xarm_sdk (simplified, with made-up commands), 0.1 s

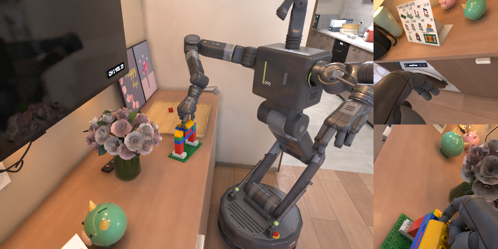R 443 -172 155, 5 -7 -100, 89 46 1, 38, tips 14 10 114, 14 81 115, 7 45 63, -10 43 56, -22 42 51. L 357 420 327, 0 -1 -100, -100 0 0, 77, tips 15 0 124, 24 -93 126, 6 -93 125, -10 -40 66, -21 -39 60. Base. Camera 983 671 692, -47 -75 -47, -84 54 0
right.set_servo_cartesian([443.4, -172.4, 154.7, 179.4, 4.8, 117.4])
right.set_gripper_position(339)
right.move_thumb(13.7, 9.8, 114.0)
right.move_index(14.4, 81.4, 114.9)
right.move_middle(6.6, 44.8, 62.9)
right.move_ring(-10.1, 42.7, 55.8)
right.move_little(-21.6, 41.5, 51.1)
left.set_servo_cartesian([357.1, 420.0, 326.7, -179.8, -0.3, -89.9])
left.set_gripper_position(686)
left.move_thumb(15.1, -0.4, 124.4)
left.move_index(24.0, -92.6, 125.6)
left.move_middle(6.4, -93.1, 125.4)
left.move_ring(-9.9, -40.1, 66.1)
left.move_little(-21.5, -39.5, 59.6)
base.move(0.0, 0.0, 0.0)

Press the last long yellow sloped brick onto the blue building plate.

right.set_servo_cartesian([441.3, -176.2, 140.6, 179.7, 4.6, 117.5])
right.set_gripper_position(202)
right.move_thumb(16.8, 37.3, 111.2)
right.move_index(18.3, 56.8, 109.0)
right.move_middle(6.6, 45.2, 62.9)
right.move_ring(-10.2, 42.8, 55.6)
right.move_little(-21.2, 41.5, 51.1)
left.set_servo_cartesian([358.4, 419.7, 326.7, -179.9, -0.3, -89.9])
left.set_gripper_position(684)
left.move_thumb(15.2, 0.0, 124.5)
left.move_index(24.2, -93.2, 125.6)
left.move_middle(6.4, -93.3, 125.4)
left.move_ring(-9.9, -40.2, 65.4)
left.move_little(-21.0, -39.5, 59.3)
base.move(0.1, 0.0, 0.0)
